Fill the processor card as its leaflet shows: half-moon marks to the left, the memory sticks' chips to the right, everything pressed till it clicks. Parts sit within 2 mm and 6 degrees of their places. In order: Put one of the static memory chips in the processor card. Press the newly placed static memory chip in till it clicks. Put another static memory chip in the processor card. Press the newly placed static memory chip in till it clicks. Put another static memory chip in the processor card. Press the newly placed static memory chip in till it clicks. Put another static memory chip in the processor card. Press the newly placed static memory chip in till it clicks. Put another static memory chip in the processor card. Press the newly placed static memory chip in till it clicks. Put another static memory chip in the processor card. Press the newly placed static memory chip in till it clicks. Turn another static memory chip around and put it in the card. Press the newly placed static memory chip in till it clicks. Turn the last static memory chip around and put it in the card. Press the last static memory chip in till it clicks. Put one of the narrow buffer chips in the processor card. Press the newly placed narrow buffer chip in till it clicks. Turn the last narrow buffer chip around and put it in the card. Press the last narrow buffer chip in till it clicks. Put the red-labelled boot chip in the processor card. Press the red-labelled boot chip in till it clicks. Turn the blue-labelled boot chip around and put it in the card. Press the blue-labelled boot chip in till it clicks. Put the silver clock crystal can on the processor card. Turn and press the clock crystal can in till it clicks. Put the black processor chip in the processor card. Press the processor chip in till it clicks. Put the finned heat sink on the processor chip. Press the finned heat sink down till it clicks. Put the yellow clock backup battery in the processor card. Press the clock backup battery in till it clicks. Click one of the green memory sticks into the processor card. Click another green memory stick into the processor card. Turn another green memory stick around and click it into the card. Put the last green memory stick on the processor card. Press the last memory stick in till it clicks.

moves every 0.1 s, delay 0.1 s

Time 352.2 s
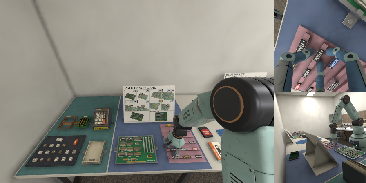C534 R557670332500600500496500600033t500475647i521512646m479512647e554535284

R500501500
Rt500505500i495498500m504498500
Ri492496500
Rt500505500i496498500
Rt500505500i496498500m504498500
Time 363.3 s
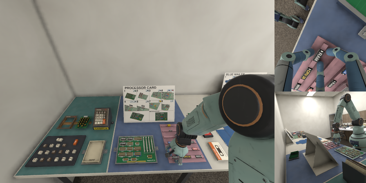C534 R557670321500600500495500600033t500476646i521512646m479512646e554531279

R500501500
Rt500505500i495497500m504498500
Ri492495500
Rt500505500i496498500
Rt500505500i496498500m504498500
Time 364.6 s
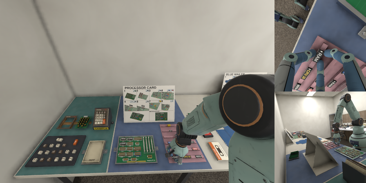C535 R557669321500600500495500600023t500480646i516510646m483510646e554531278

R493479502
R486478505
R479480507
R468488510
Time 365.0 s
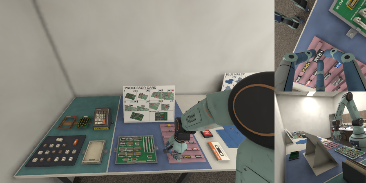C534 R553660322500600501495499600023t500480646i516509646m483510646e553527273

R460497513
R451500515499501500500
R446500517
R445501517
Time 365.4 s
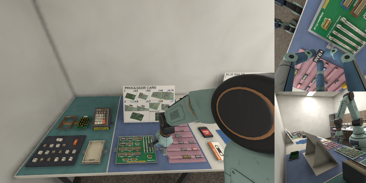C535 R534658328500600500496500600023t500480646i516509646m483510646e547528274

R444501517
R445500517
R445500517
R449501516
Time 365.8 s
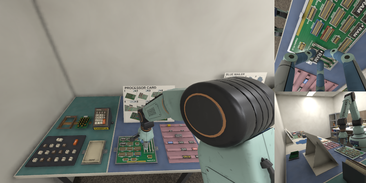C534 R509658335500600499497501600023t500480646i516509646m483510646e537534280

R455501514
R465505511
R475509508500501500500
R483511505
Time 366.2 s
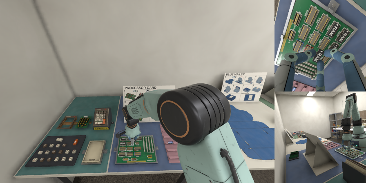C534 R492660341500600499497501600023t500480646i516509646m483510646e527540285

R490511503
R497508501
R500505501501500501500
hold
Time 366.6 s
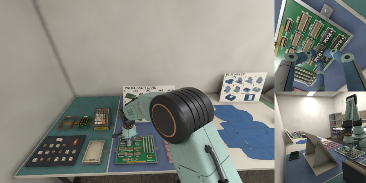C534 R488664342500600499497501600023t500480646i516509646m483510646e523544287

hold
hold
R500502500
R500504499
R500506499
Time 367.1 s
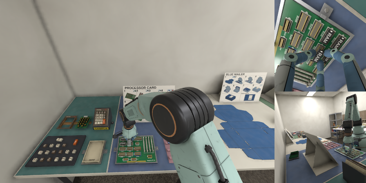C534 R488664342500600500498500600023t500480646i516509646m483510646e523545288

R500506500
R500505500
R500504500i500499500m500499500
Rt500501500i500499500
